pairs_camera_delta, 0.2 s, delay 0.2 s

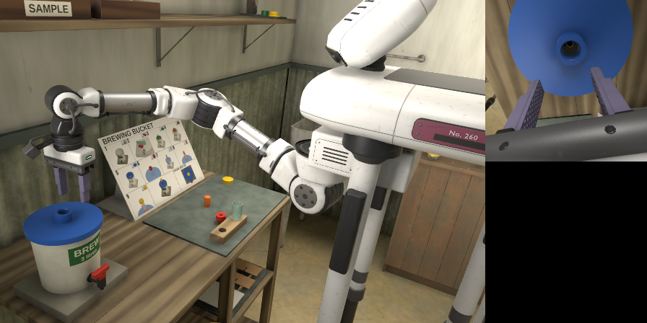R -406 76 912, -8 92 39, -92 -22 33, 58. Base. Camera 722, 8 -92 -39

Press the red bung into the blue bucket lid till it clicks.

position x=+75 y=-15 z=+68 rotation rx=+1.0 ry=-15.2 rz=-6.5 | base forward=+0 left=+0 turn_left=+0.0
